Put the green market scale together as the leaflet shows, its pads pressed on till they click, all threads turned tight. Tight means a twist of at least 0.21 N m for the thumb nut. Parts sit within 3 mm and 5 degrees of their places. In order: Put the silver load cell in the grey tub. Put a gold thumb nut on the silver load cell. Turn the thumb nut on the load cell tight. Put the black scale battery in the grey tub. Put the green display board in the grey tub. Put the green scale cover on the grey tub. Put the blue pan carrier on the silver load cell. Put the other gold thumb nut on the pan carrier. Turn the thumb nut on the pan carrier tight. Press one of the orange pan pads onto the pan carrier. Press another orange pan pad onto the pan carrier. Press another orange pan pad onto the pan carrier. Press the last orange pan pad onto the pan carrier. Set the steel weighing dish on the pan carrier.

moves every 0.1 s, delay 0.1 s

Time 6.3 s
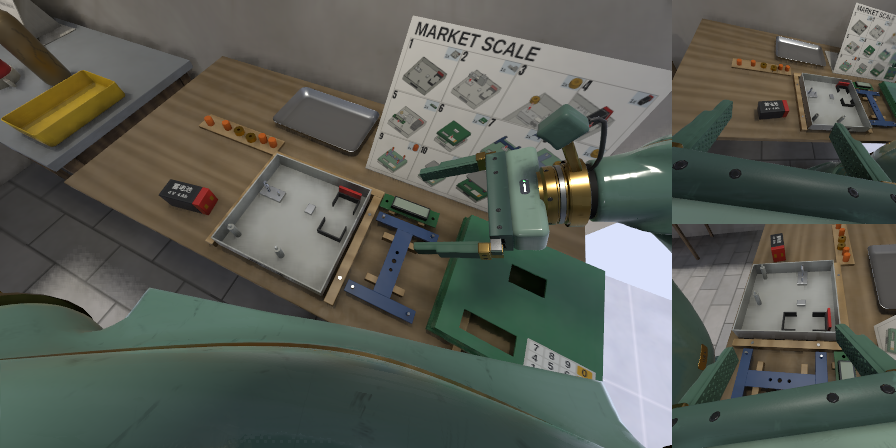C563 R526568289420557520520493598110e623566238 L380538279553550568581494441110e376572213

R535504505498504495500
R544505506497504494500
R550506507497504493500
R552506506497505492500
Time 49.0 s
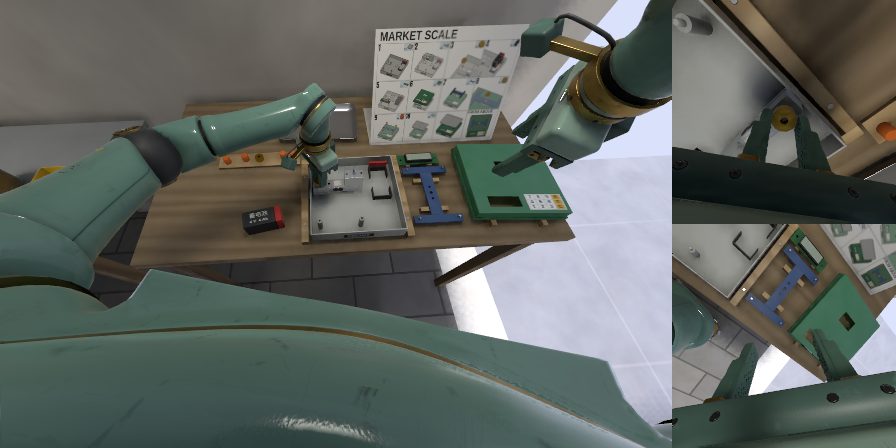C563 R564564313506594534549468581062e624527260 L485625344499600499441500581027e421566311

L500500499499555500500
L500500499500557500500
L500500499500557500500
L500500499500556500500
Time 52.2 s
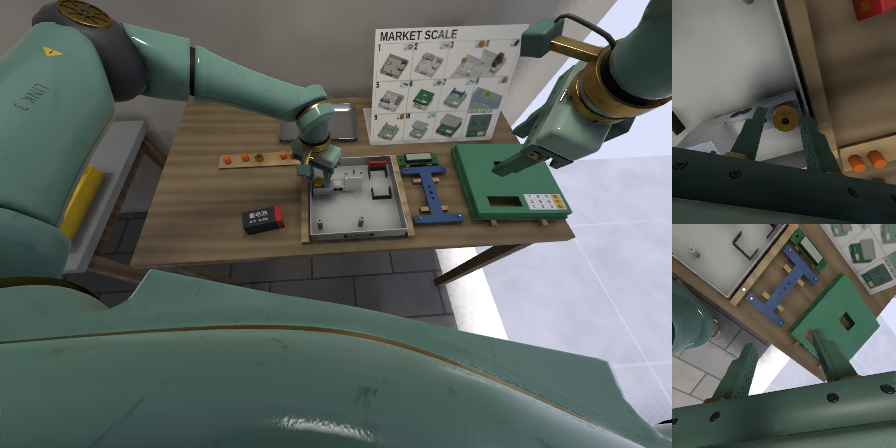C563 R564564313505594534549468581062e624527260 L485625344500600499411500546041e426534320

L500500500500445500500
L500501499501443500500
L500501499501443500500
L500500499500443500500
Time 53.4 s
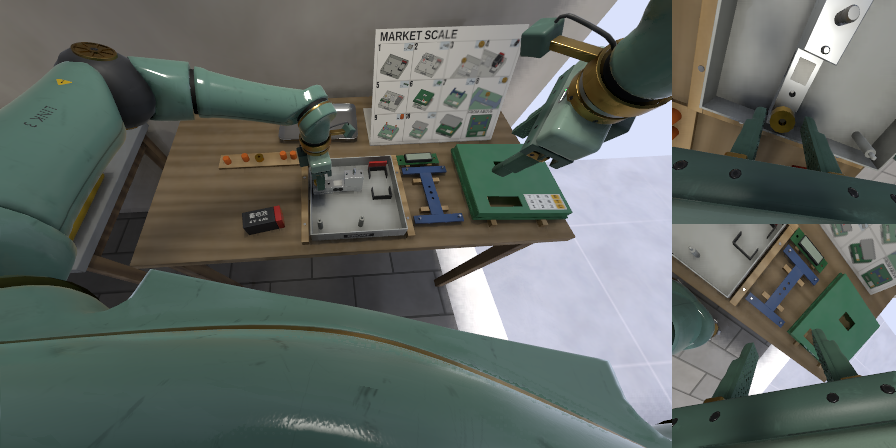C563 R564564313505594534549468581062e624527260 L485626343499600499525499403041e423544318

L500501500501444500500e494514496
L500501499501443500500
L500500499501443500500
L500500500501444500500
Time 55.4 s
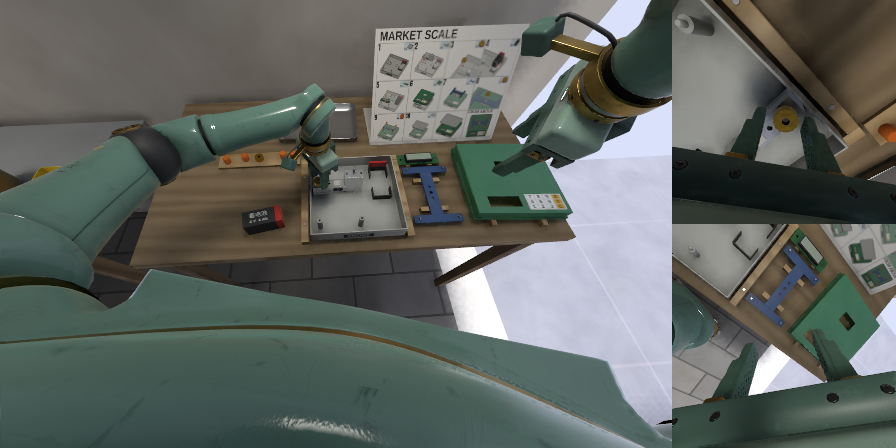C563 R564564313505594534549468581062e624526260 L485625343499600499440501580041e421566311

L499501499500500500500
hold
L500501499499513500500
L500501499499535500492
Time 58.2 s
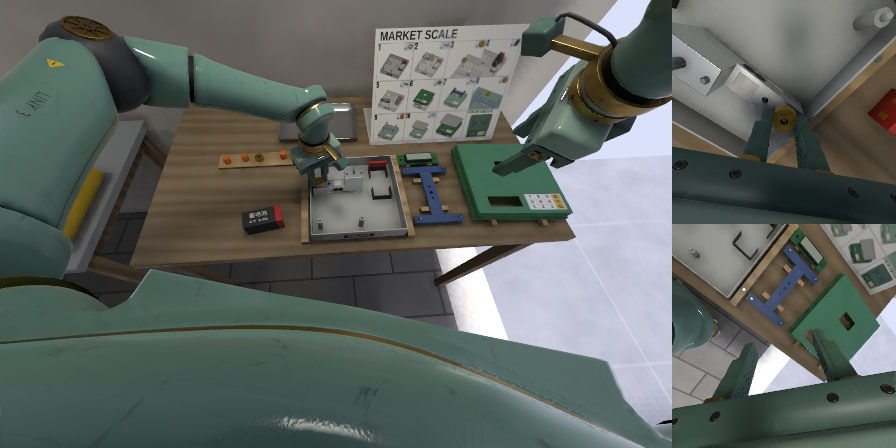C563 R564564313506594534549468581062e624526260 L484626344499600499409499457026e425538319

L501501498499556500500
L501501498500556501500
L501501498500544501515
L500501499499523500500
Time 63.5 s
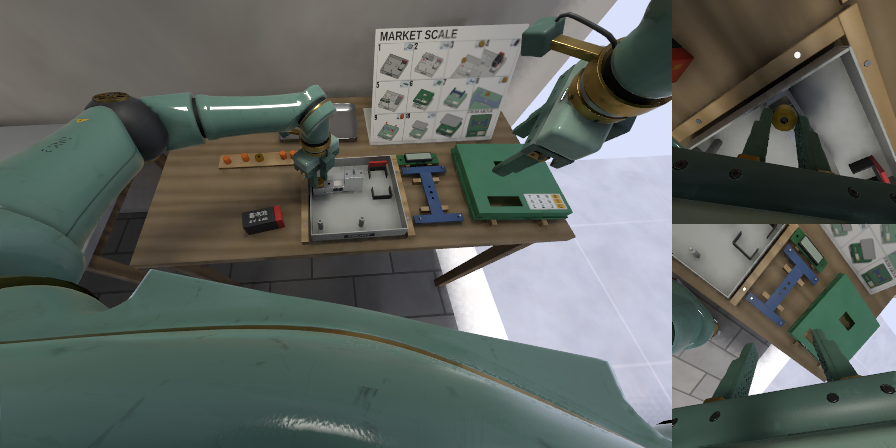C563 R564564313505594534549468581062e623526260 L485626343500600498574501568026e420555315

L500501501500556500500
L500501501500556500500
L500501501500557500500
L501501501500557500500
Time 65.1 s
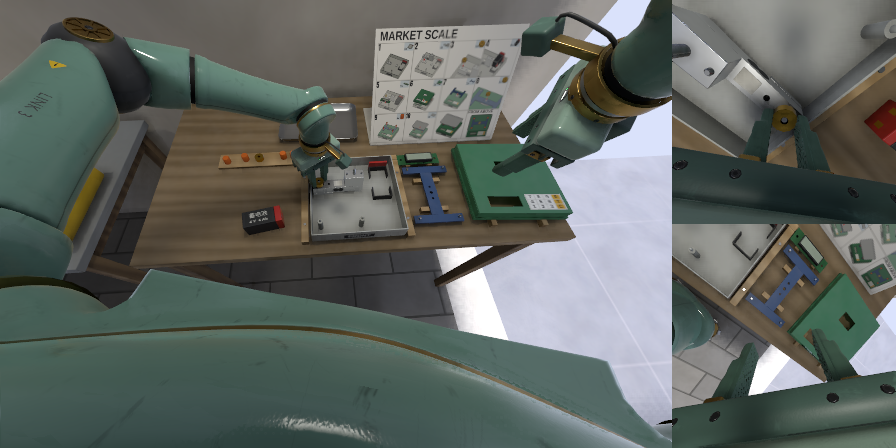C563 R564564313506594534549468581062e624526260 L484626344499600500420499439025e425537319

L501500498499557500500
L501500498499557500500
L501500498499544501515
L500500498499522501500
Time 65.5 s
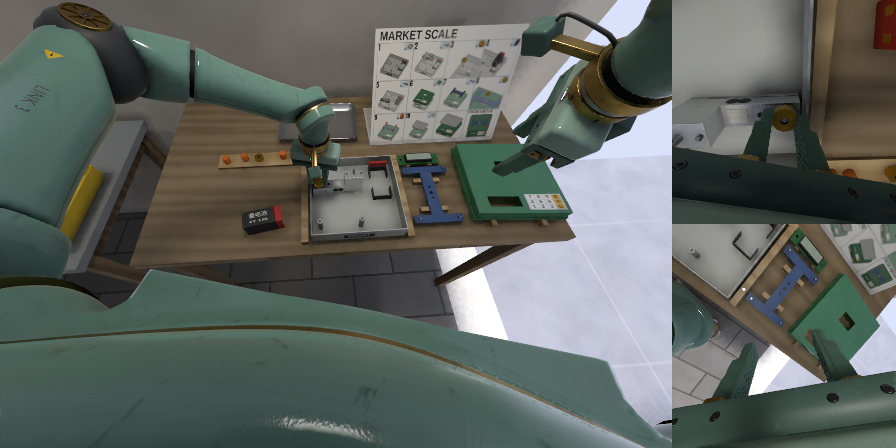C563 R564564313506594534549468581062e624526260 L485626344500600500404500529025e426535320

L500500500500506500500
hold
L500501500500487500500
L500501499500465500500
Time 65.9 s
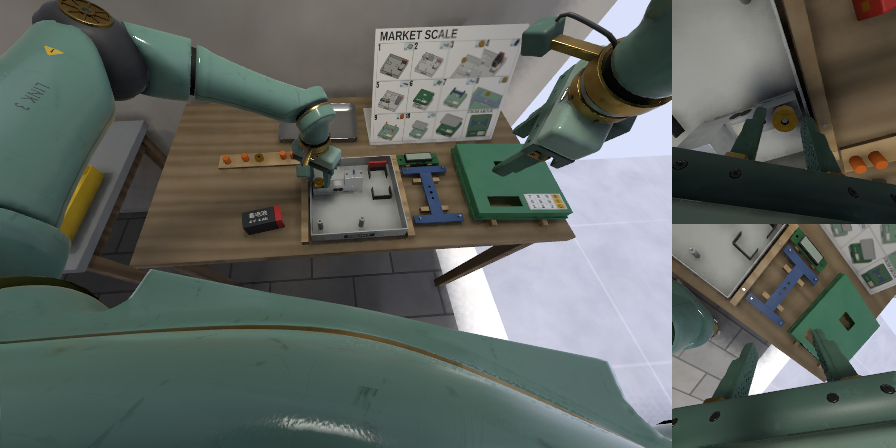C563 R564564313505594534549468581062e623526260 L485626343499600500412500547040e427534320

L499501499500449500500
L499501500501444500500
L500500500501443500500
L500500499500443500500
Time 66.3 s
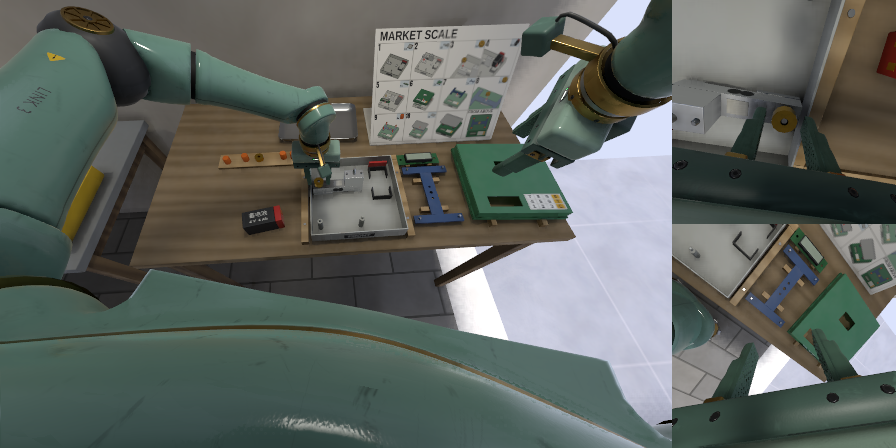C563 R564564313505594534549468581062e624526260 L485626343499600499401499485040e426536320

L500500499501443500500
L500501499501443500500
L500501500501443500500
L500501500501444499500
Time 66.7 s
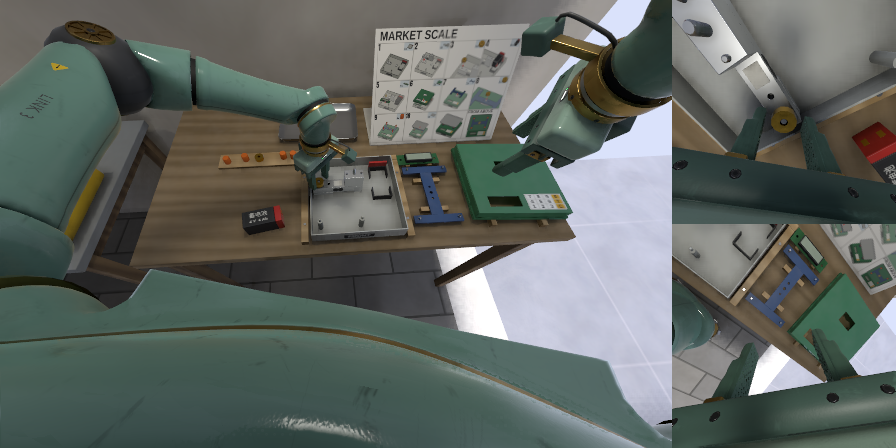C563 R564564313505594534549468581062e624526260 L485626343499600499445498416040e425539319

L500501499501444500500
L500500500500443500500
L500501500500443500500
L500501499501444500500
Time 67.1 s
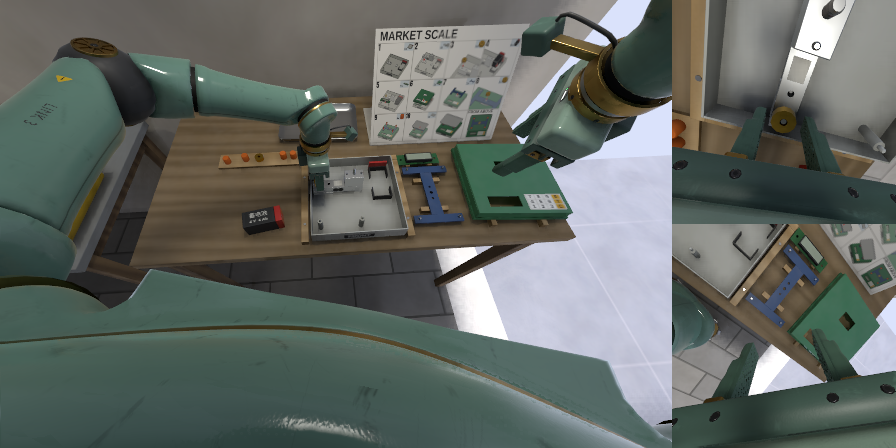C563 R564564313505594534549468581062e624526260 L485626343499600498525499403040e423543318

L500501499501444500500
L500500500501443500500e495514496
L500501500501443500500
L500501499501443500500
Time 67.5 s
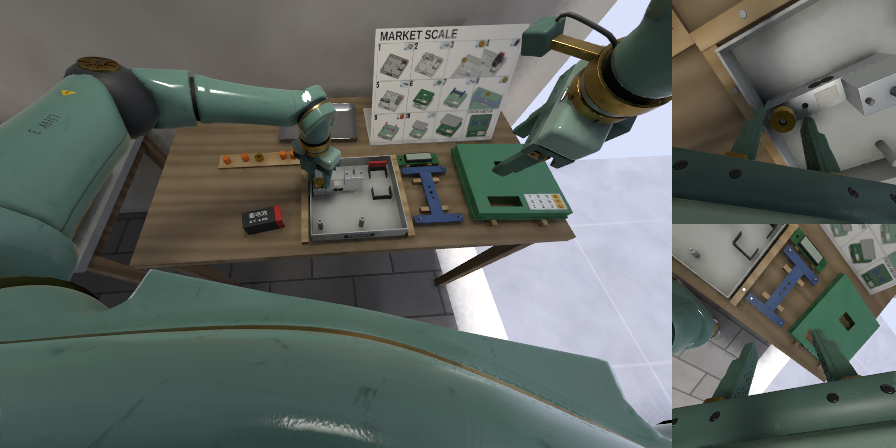C563 R564564313505594534549468581062e624526260 L485626343499600498589500454040e422548317

L500501499501444500500
L500501500501444500500
L500501500500443500500
L500500500500443500500
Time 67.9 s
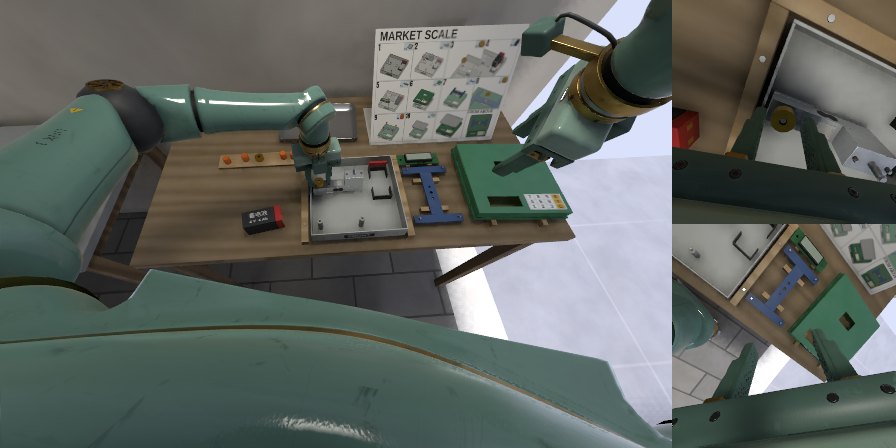C563 R564564313505594534549468581062e624526260 L485626343500600499594501534040e420553316

L500500499501456500500
L500501499501478500500
hold
hold
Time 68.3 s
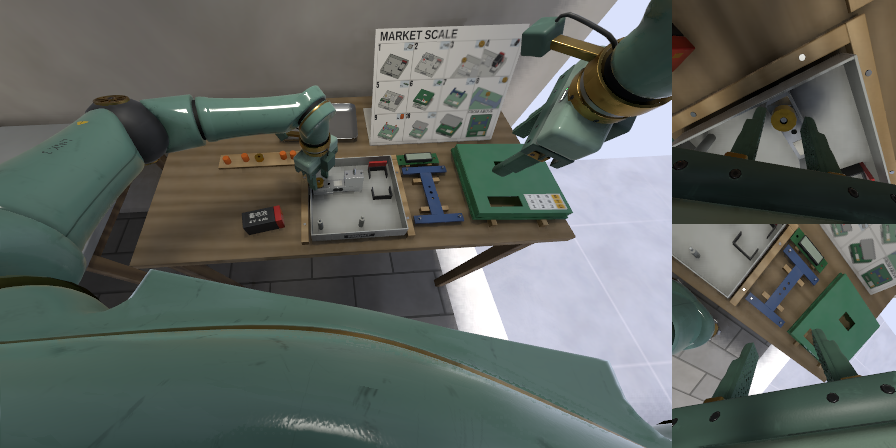C563 R564564313505594534549468581062e624526260 L485626343500600499557501582040e420557314

hold
L500500499500500500478
hold
hold
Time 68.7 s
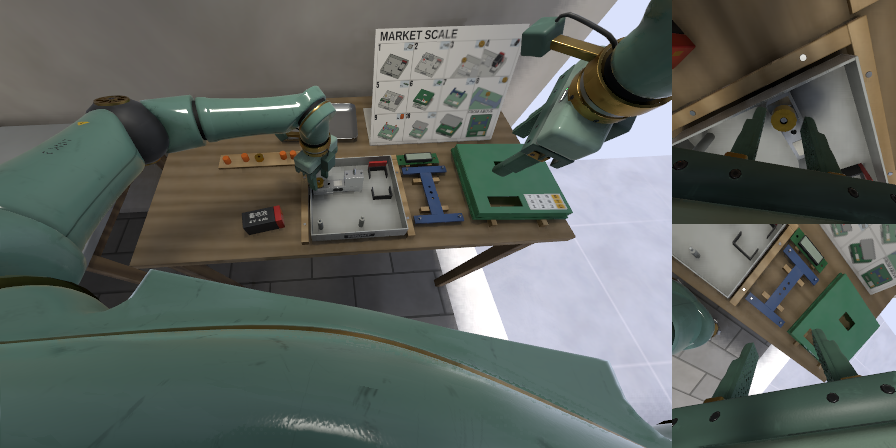C563 R564564313505594534549468581062e624526260 L485626343500600499557501582028e420557314

hold
L500501500500513500500
L500501500500535500500
L500501500500551500500
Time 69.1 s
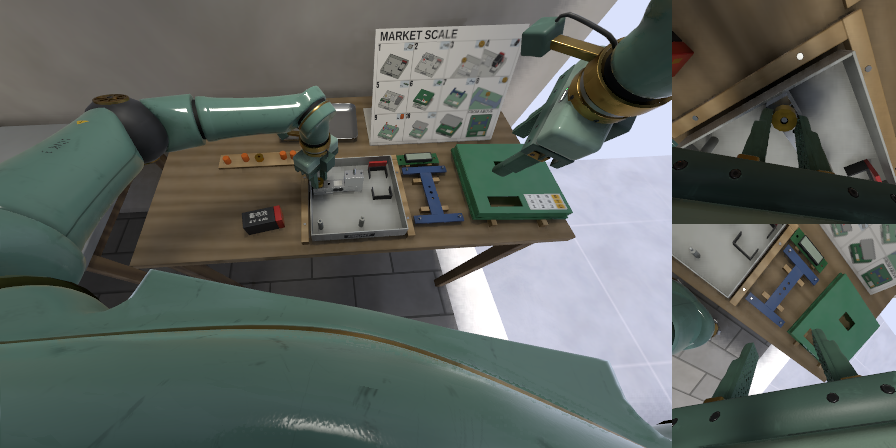C563 R564564313506594534549468581062e624526260 L485626343500600499567501574027e420556315

L500501501500556500500
L500501501500557501500
L500501501500557501500
L500501501500545500500
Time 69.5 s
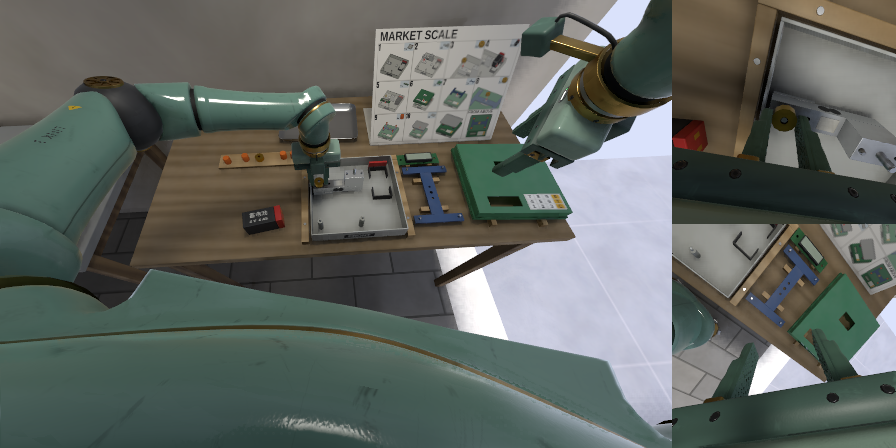C563 R564564313506594534549468581062e624526260 L485626343500600499600500501027e421551316

L501501501500522500500
L501501501501506500500
hold
hold
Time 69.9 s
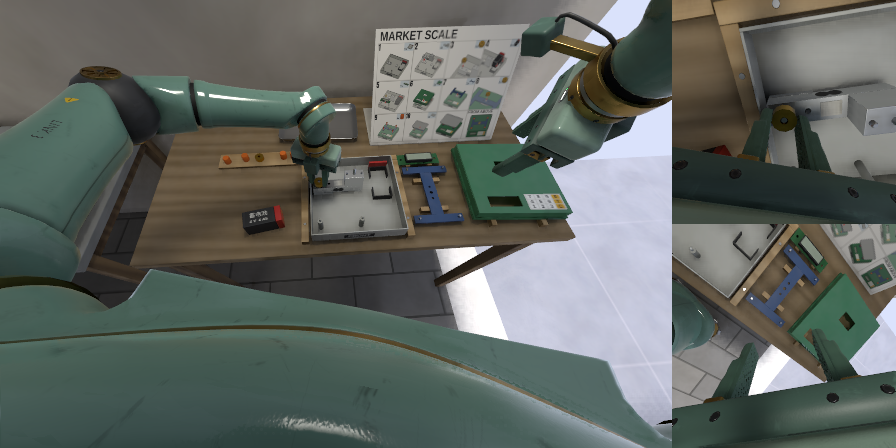C563 R564564313506594534549468581062e624526260 L485626343499600499596500471027e421549317

L501501501500523500500
L501501501500546499500
L501501501500556499500
L501501501500557499500
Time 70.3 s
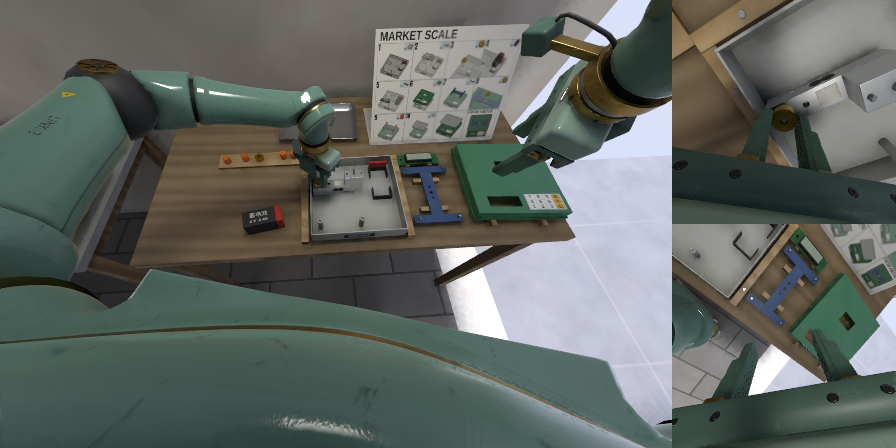C563 R564564313506594534549468581062e624526260 L484626343500600499575499434027e422547318

L502501500499557500500
L502501500499557500500
L502501500499557499500
L502501499499557499500
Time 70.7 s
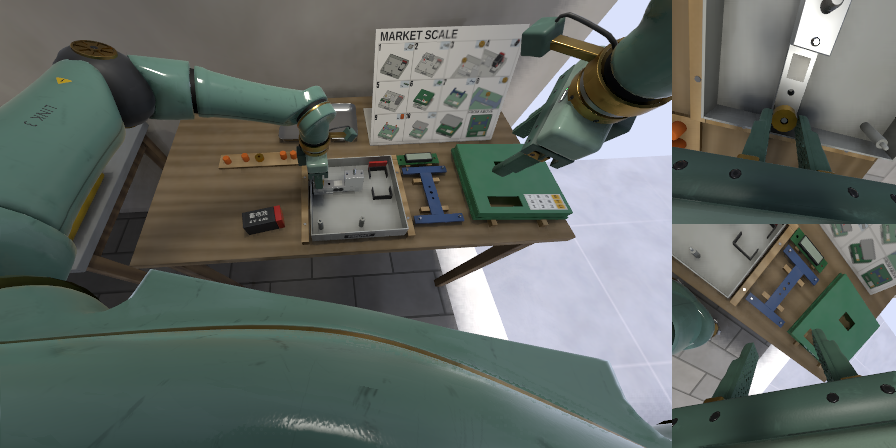C563 R564564313506594534549468581062e624526260 L484626343499600498502498400027e423543318

L502501499499557499500
L502501499499557500500
L501501499499557500500
L501501498499557500500
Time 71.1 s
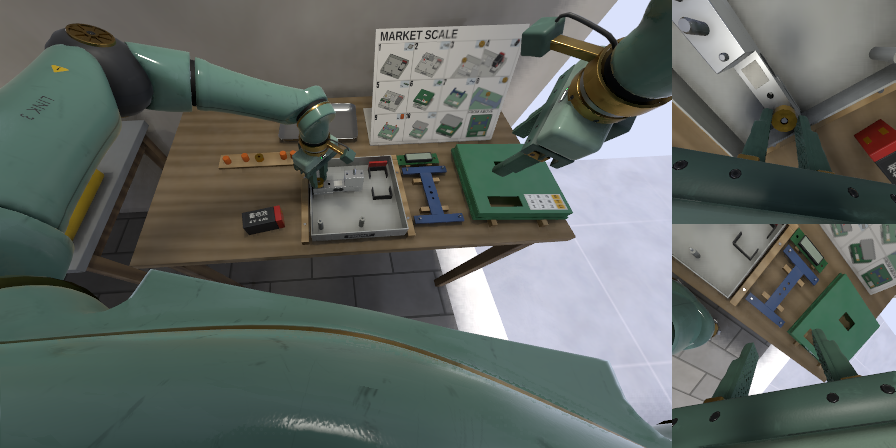C563 R564564313506594534549468581062e624526260 L485626344499600498427498431027e425539319

L501501498499557500500
L501501498499557500500
L501501498499557500500
L500501498499553500513
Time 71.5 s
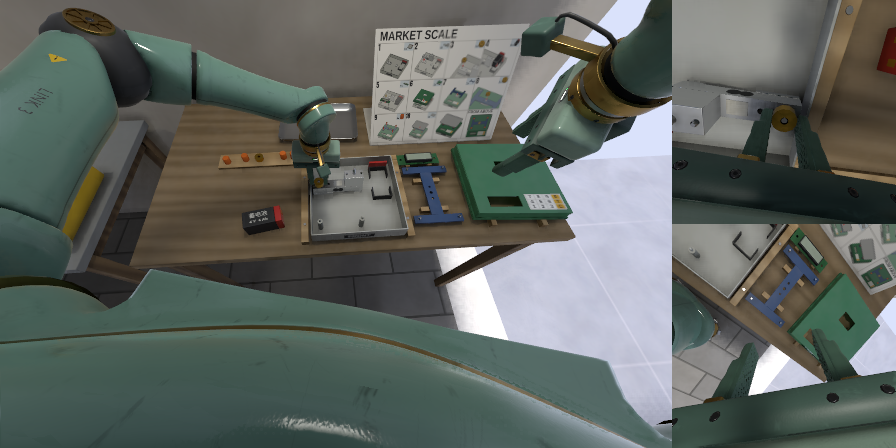C563 R564564313506594534549468581062e624526260 L485626344499600499400499508027e426536320

L500501498499534500500
L500500500500485500500
L500500501
L499501501501489500500
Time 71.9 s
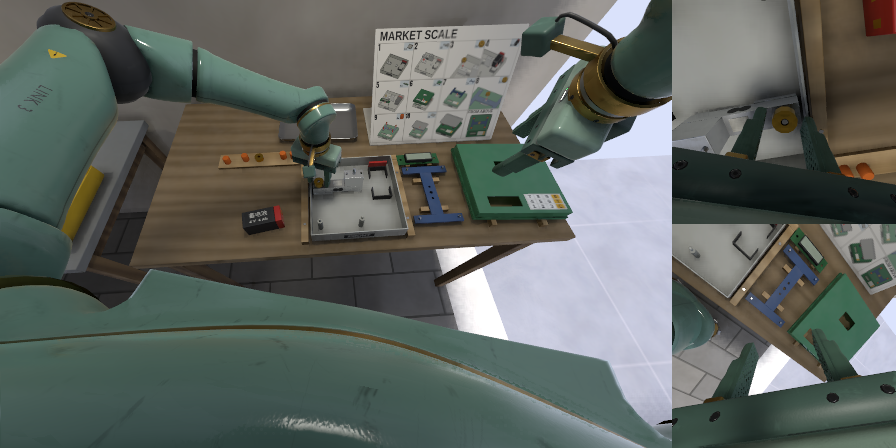C563 R564564313505594534549468581062e623526260 L485626343499600498403500525040e427535320

L500501500
L500500499
L500500499500500500475
hold
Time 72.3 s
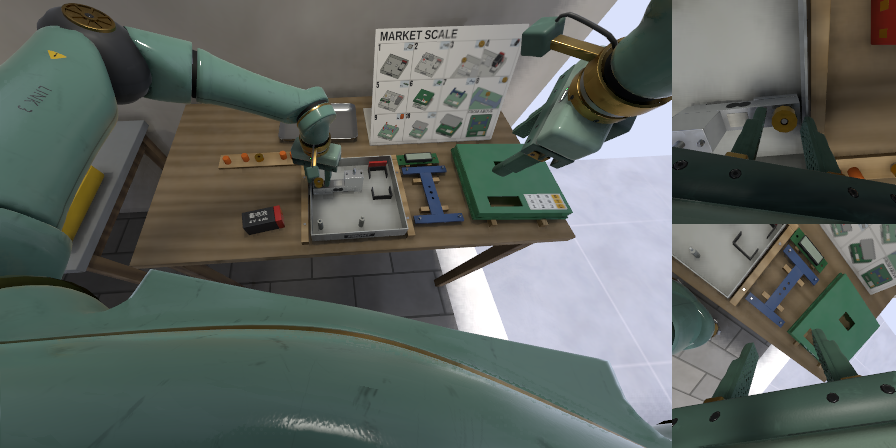C563 R564564313505594534549468581062e624526260 L485626343499600499403499524040e427535320

hold
hold
L500501500500502500500
L500501500500507500500
L500501500500511500500
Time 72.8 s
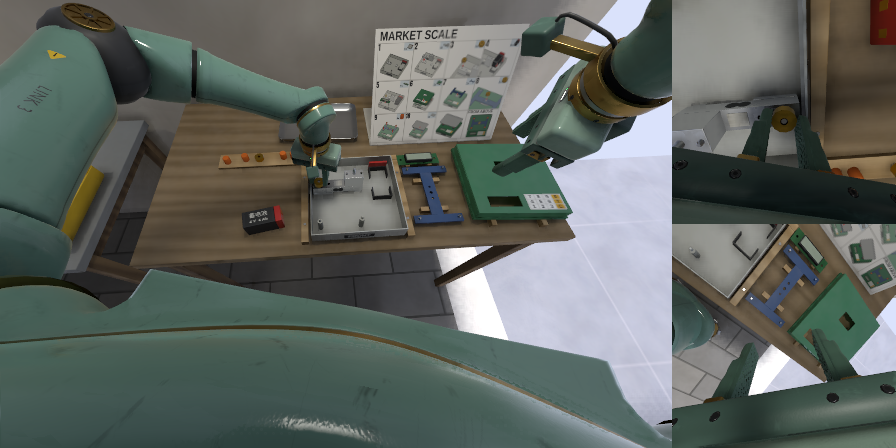C563 R564564313505594534549468581062e624526260 L485626343499600499403499524027e427535320

L500501499500512500500
L500501499500511500500
hold
hold
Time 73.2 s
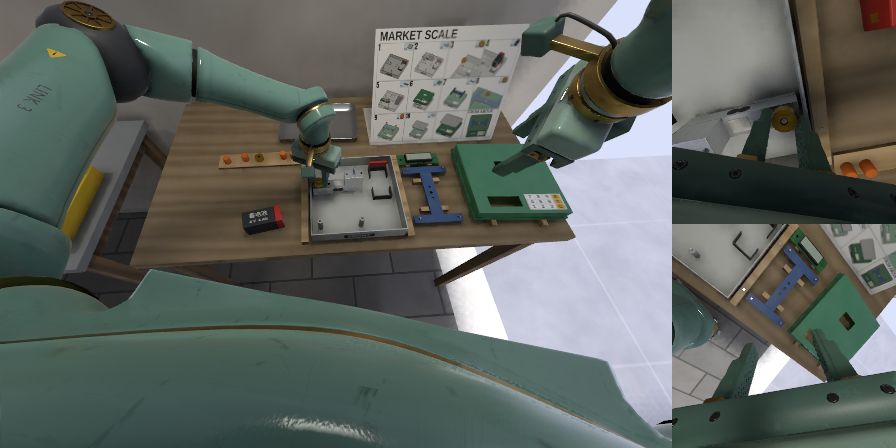C563 R564564313505594534549468581062e624526260 L485626343499600499408500539027e427535320

hold
L500500500500504500500
L500500500500507500500
L500500500500509500500
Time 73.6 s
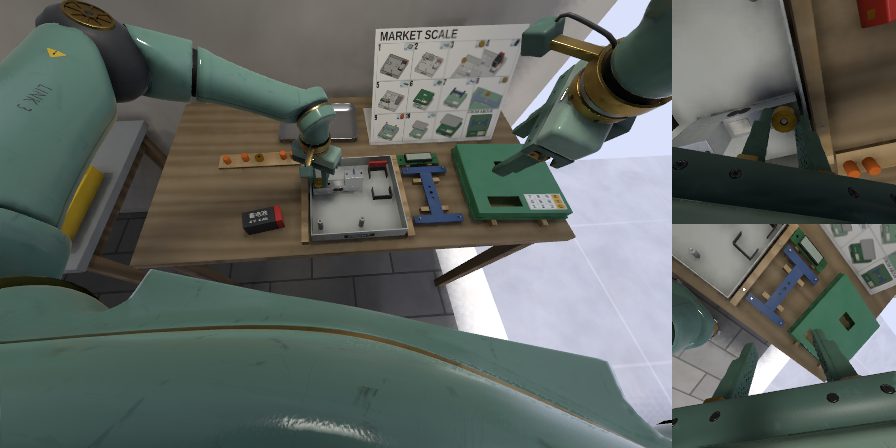C563 R564564313505594534549468581062e624526260 L485626343499600499409500542027e427534320

L500500500500508500500
L500501499500505500500
hold
hold
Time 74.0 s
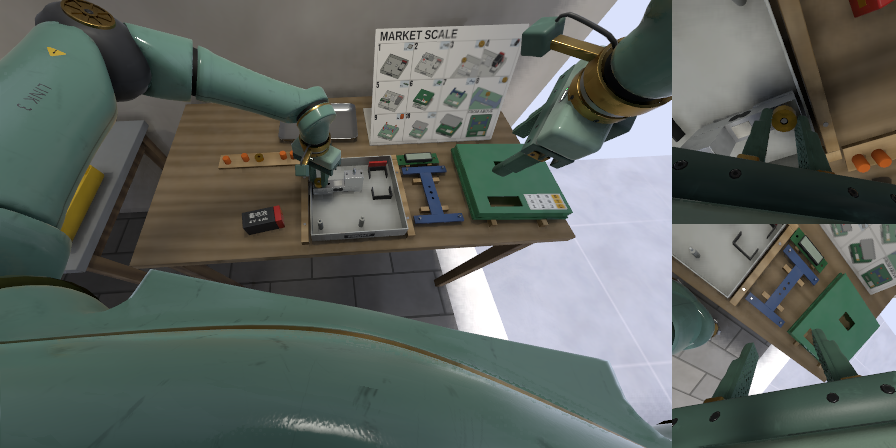C563 R564564313505594534549468581062e624526260 L485626344499600499414500551027e427534320

L500501499499504500500
L500501499499507500500
L500501500500508500500
L500500500500508500500
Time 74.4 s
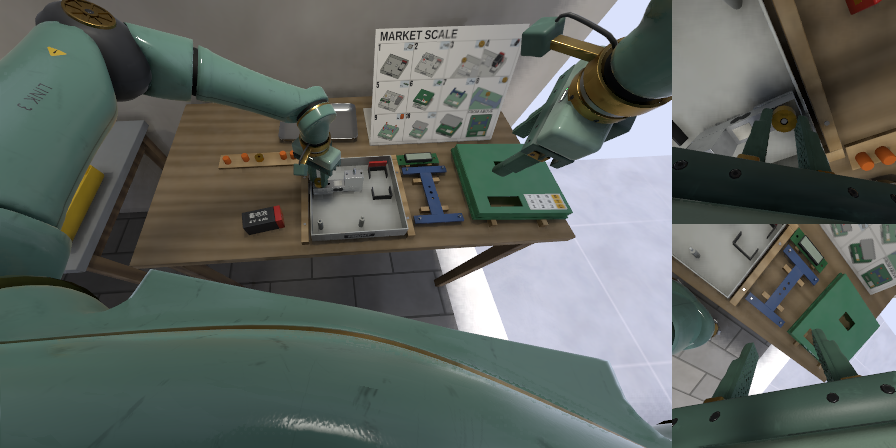C563 R564564313505594534549468581062e624526260 L485626343499600498417500555027e427534320

L500500500500505500500
hold
hold
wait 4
L500500500500500500514
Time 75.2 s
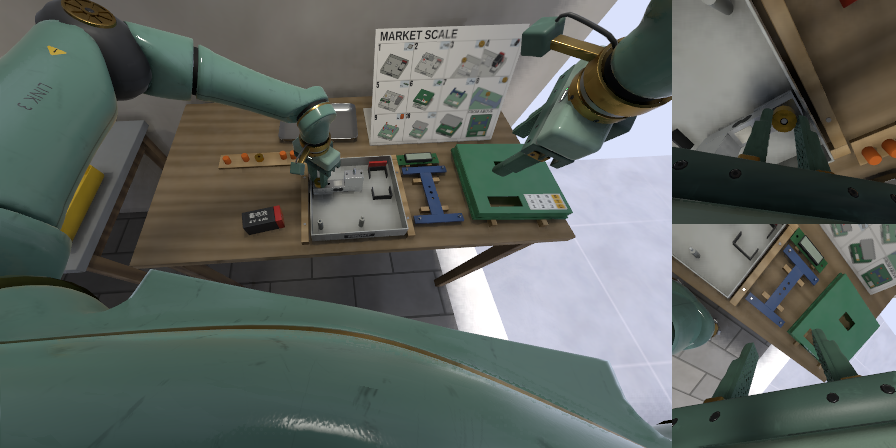C563 R564564313505594534549468581062e624526260 L485626343499600498421500561026e428534320

hold
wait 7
L499501499
hold
hold
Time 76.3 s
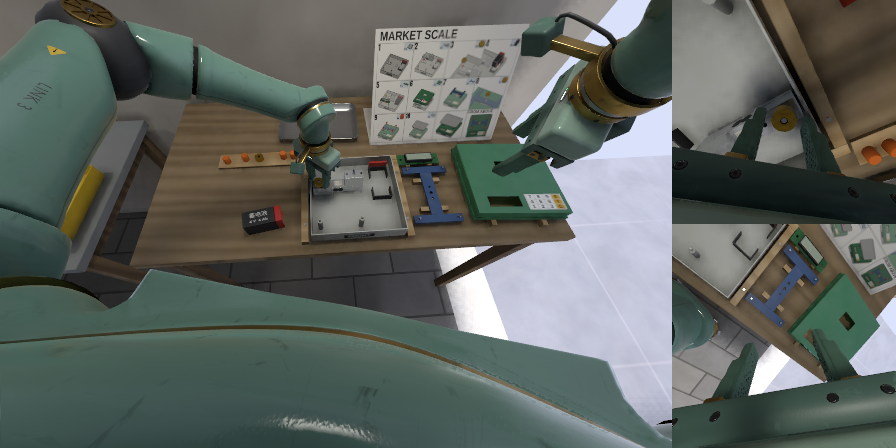C563 R564564313505594534549468581062e624526260 L485626344499600498421500561040e428534320

hold
L500501500500500500475
hold
hold
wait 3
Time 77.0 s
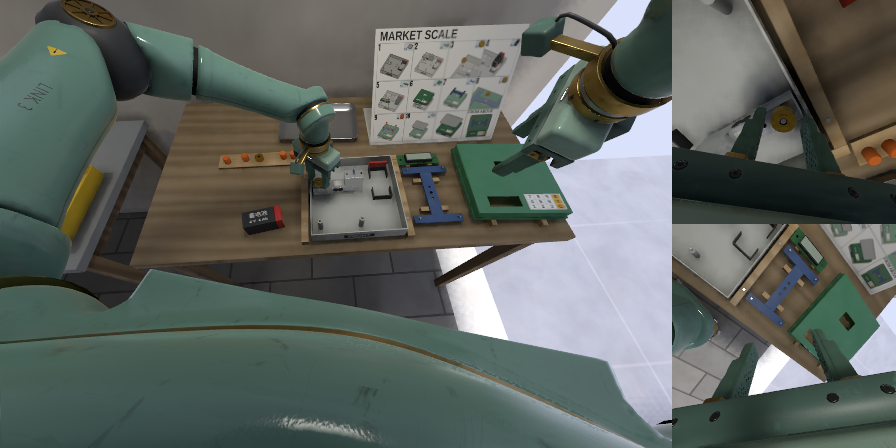C563 R564564313505594534549468581062e624526260 L485626344499600498421500561040e428534320

hold
hold
L500500500501500500514
hold
hold
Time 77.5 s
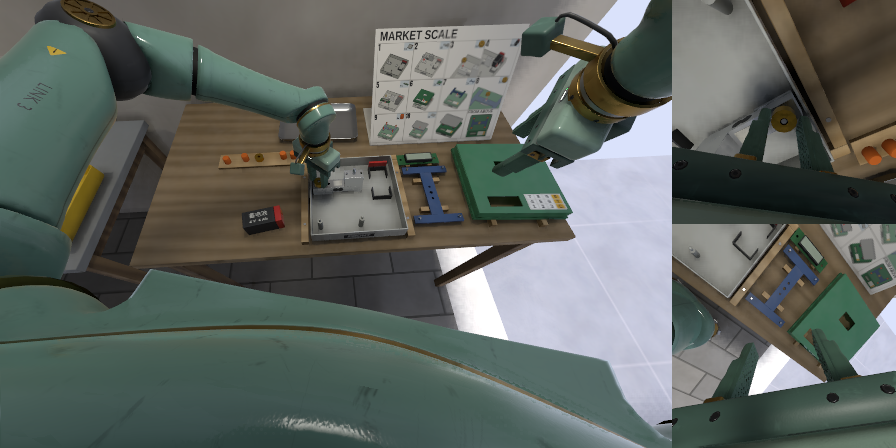C563 R564564313505594534549468581062e624526260 L485626344499600499421500561030e427534320

hold
L500501499500488500500
L500501499500466500500
L500500499500449501500
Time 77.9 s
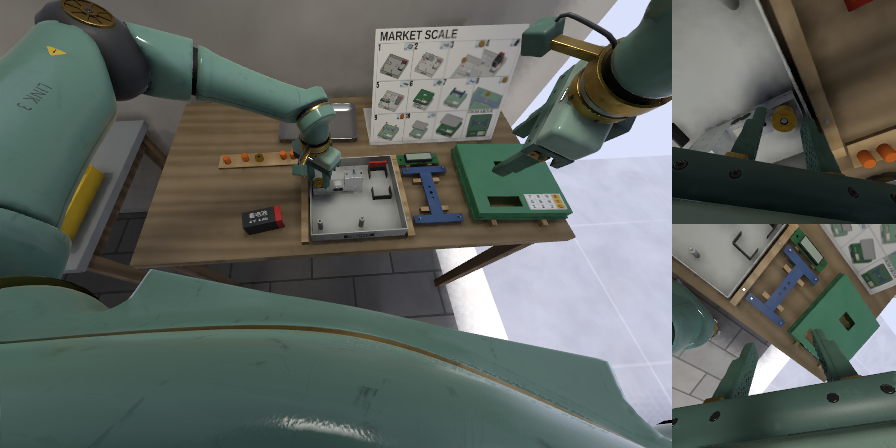C563 R564564313505594534549468581062e624526260 L485626343499600499414500551040e427534320

L500500500500444501500
L501501500501443500500
L501501499501443500500
L500501499501443500500
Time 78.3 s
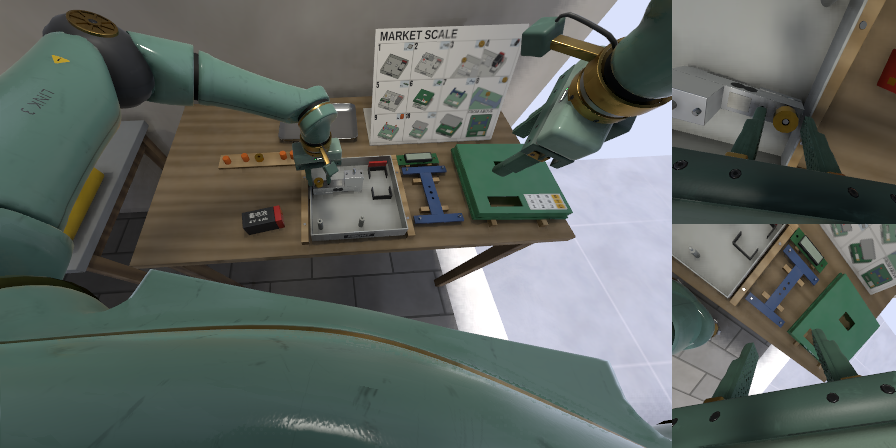C563 R564564313505594534549468581062e624526260 L485626343499600498404498471040e427536320

L500500500501443500500
L500501500501443500500
L500500500501444501500
L500500499500456500500
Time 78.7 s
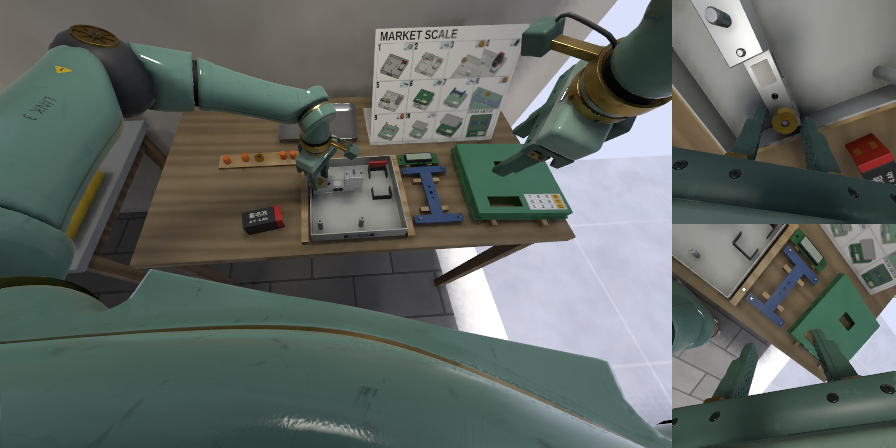C563 R564564313505594534549468581062e624526260 L485626344499600498457498410040e425539319

L500501499500478500500
hold
hold
hold
L499500500500500500475
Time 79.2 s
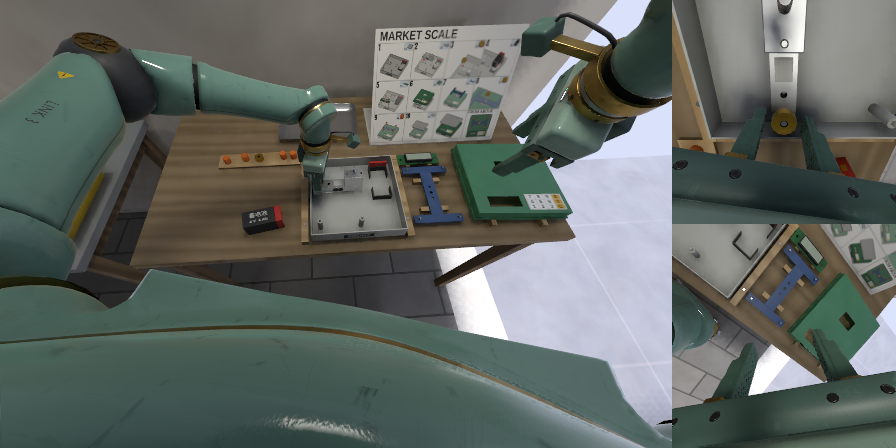C563 R564564313505594534549468581062e624526260 L485626343499600498485497401040e425541319

hold
hold
hold
L500501500500513500500
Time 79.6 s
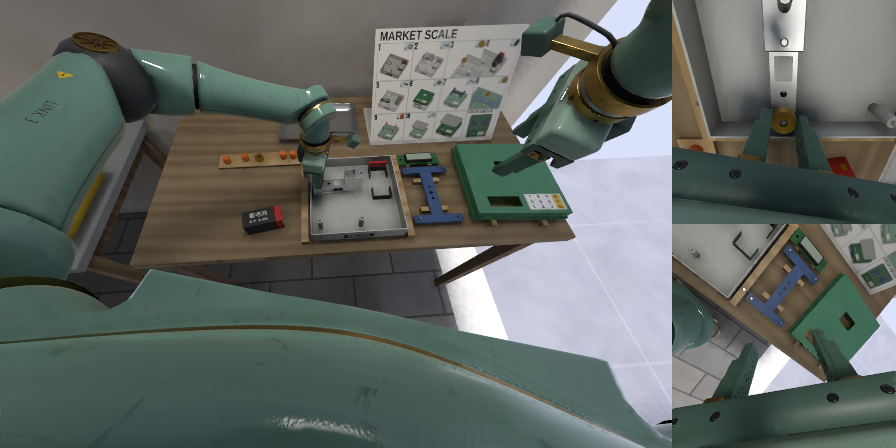C563 R564564313505594534549468581062e624526260 L485626343499600497486497401026e425541319

L500501500500535499500
L500501500500499500500
hold
hold
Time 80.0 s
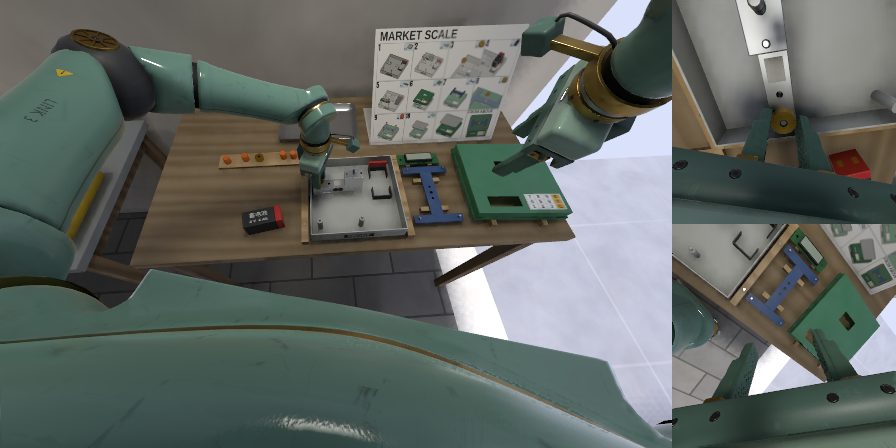C563 R564564313505594534549468581062e624526260 L485626343499600497479497402027e425540319

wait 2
L500500500500502500500
L500500500500504500500
L500500500500505500500
L500500500500506500500
